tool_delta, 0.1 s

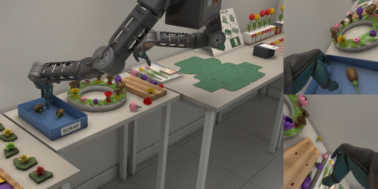R 41 719 1954, 34 87 37, -72 0 69, 47, tips 15 4 125, 15 89 125, 6 44 75, -10 41 66. L -400 807 1585, 0 100 0, 6 0 -100, 42, tips 15 -8 124, 15 -85 126, 6 -44 73, -10 -41 65. Base. Camera 866, 2 43 90, 100 -4 0

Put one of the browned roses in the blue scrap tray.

R500500500t500500500i500500500m500500500r500500500 L500500474500500503499t500499500i500500500m500500500r500500501 B500500500
